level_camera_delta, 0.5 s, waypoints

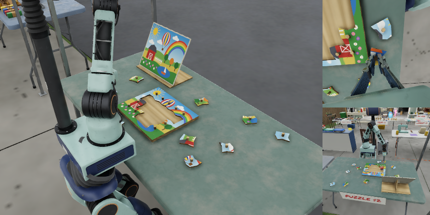R -296 940 1329, 0 100 1, -69 1 -72, 12. Base. Camera 1019, -2 59 80, 100 3 0

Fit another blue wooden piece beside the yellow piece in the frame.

R621495438500589501488
